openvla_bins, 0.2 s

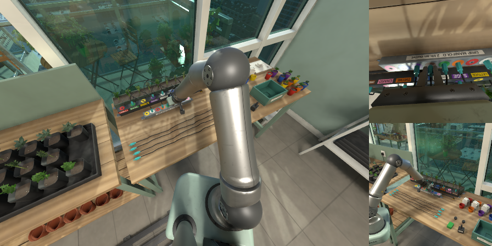R -76 -141 840, -26 4 96, -89 39 -26, 13. Base. Head 11 56. Camera 668, 0 -56 -83

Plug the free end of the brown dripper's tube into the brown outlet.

129 132 132 126 129 128 0 128 128 128 128 128
